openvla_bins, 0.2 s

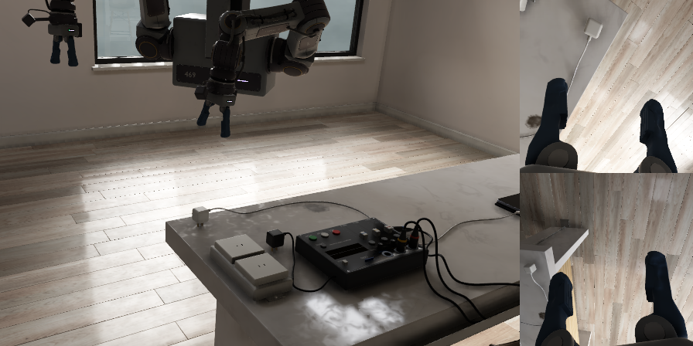R -508 -292 1416, -6 97 24, -76 -21 62, 72. L -114 -114 1344, -20 91 35, -72 -38 58, 72. Base. Camera 645, 7 -93 -37

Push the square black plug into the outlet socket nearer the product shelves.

128 128 128 128 128 128 255 128 128 128 128 128 128 255 129 127 103
